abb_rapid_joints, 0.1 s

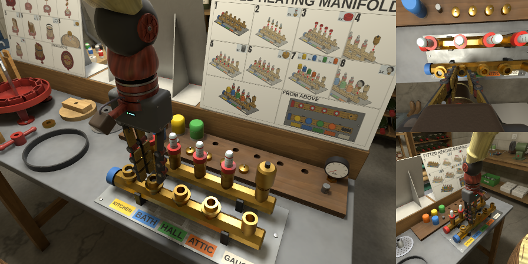R joints 23 4 44 108 0 24 -8, 415 -165 957, 0 0 -100, -27 -96 0, 25. Torso joints 325. Base. Camera 86 -332 1322, 78 17 -60, 21 -98 -2
MoveAbsJ [23.3,4.0,44.3,107.8,0.1,23.9,-7.8], vmax, fine, tool0;
g_MoveTo 25.0;
Set_torso [324.9];
Set_base [0.0,0.0,0.0];

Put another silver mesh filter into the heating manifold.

MoveAbsJ [22.7,2.0,41.7,107.9,0.1,28.3,-7.1], vmax, fine, tool0;
